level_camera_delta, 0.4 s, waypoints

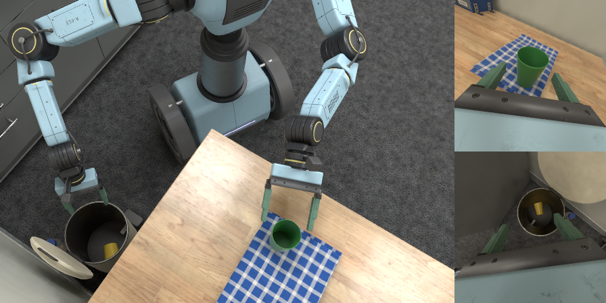R -358 1218 320, 13 91 -40, -95 0 -31, 92. L 180 902 207, -18 34 -92, -98 -1 18, 94. Camera 1737, 5 92 38, 100 -5 0

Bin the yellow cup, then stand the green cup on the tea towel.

R500500500 L509467547500500500500
